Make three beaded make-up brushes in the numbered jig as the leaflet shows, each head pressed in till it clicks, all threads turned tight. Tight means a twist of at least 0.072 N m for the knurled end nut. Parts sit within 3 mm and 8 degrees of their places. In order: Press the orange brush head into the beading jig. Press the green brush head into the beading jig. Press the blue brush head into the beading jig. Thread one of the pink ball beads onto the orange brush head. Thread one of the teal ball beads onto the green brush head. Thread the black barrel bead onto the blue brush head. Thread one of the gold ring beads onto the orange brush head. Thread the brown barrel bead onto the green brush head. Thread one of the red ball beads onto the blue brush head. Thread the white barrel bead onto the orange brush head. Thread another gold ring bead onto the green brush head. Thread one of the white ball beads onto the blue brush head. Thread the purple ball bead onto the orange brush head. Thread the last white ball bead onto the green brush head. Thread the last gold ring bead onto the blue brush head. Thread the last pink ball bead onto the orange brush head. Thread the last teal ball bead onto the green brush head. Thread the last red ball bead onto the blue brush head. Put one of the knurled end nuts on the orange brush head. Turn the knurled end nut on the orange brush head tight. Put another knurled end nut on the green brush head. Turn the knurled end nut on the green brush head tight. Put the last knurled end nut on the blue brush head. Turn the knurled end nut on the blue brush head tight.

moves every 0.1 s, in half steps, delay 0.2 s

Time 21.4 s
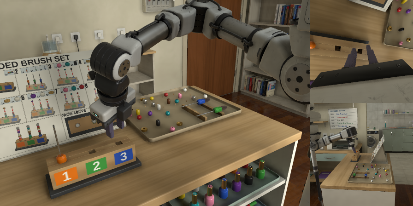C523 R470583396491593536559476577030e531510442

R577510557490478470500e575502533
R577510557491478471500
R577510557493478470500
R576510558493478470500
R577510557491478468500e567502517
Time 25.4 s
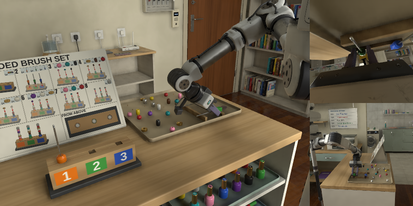C523 R553604463562571535451500587030e593515456

hold
hold
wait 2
R500484497
R496468495500502503500
R485454487501506508500
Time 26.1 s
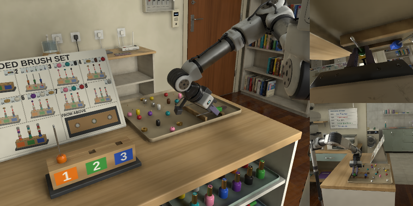C523 R553604463562571535451500587021e593515456

R470452473504512515500
R456460462508516523500
R447474454510520527500e488492499
R442482450509522529500e483496503
R440482451507522530500e483500503
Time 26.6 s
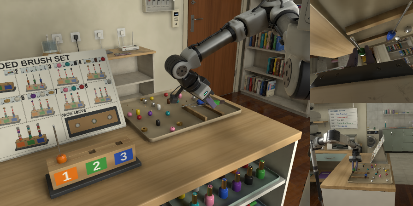C523 R547593458556576533458492590021e595510455

R440482451509520532500
R440482451509520532500
R440482451509522532500
R438482452509522532500
R438480452507522530500e469494502
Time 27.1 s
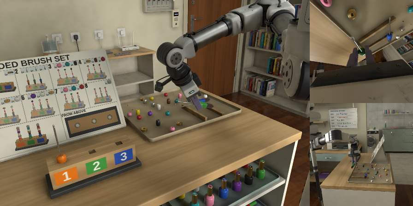C523 R531588444540587529481477595021e590510455

R440480451507520530500e467490501
R440480451509520532500e466490500
R438480452509522532500
R437478454509522532500
R437478454509522532500
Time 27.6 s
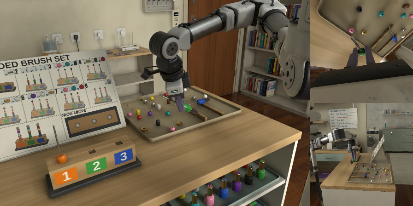C523 R517583433523593529506469595021e581509456

R440480453509520532500
R440482453509520532500e447486491
R438484452509522532500e441482486
R438484452509522532500
R438486452509520532500
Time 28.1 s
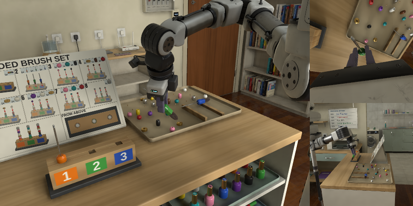C523 R501577420503594534534467588021e568507454

R438488452508520533500
R440492451508522533500
R440494451509522532500e422486465
R440494451509522532500e419486458
R438494449509520532500e419492455
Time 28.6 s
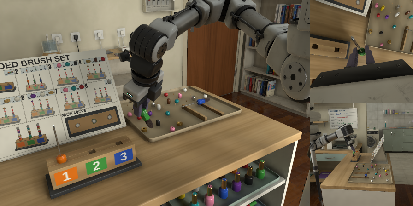C523 R485574407485589542559474576021e550504449

R440496451508520533500e420498451
R441498452508522533500
R443498453507520530500
R449496458508518526500
R464496468507512520500
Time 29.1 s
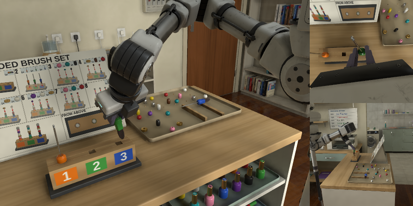C523 R470573394471579553579488561021e529502436

R477498481504508515500
R490500490
R497500498
hold
hold
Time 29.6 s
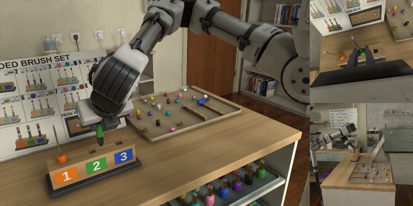C523 R460573386465570562587500549021e518504428

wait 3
R481506499495502496500e494502495
R462512497492502494500e489508492
R464512498494502495500
R477510498495500496500
R490516500
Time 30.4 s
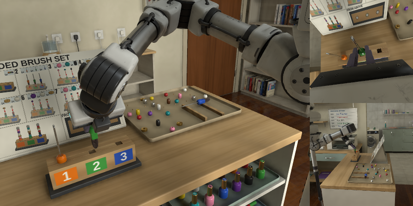C523 R456574385467573560587500549021e516505427

R498526499
R500532500
R498534499
R500534500
R499534502e492512497
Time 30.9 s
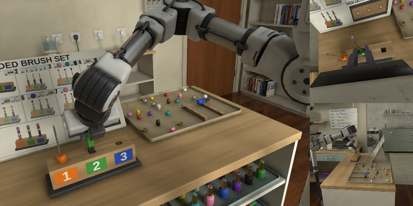C523 R453580385468575558587499549021e514509426

R499526502499500502500
hold
hold
hold
R499518502
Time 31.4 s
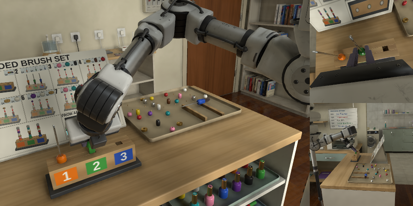C523 R453585385468574559588500548021e513511426

R499526502
R499532502
R499530502
R497524500
hold
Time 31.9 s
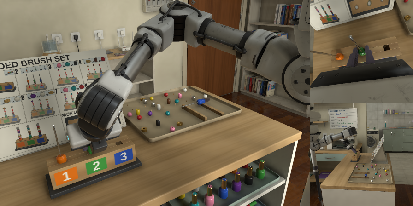C523 R453588385468574559588500548021e512513426

R497506500
R499500502498500499510
R499498502498500499509
hold
hold
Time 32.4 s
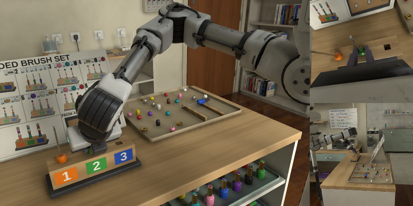C523 R453589385468574559588499548021e512514426

hold
hold
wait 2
R507492488497500498500
R515484476494498495500e503488500
R530476483489494487500e518482513
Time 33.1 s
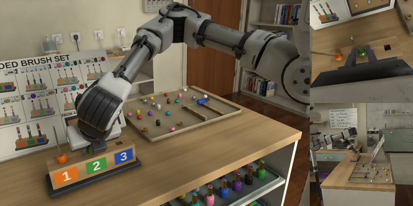C523 R453589385468575559588500548030e512514426

R544474500487490481500e536480532
R552480531488484476500e558484553
R554490555490480473500e574486562
R555498567493478470500e581490562
R553500569493476470500e583492556
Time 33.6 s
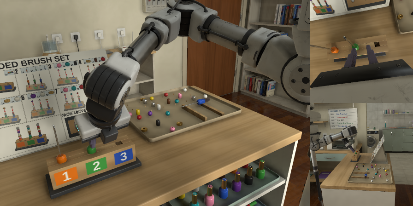C523 R461583384474583549583493555030e519510432

R553500569493476470500
R555502567493478470500
R556506569491478471500
R556510569491478471500e577506534
R557510567491478468500e573498526
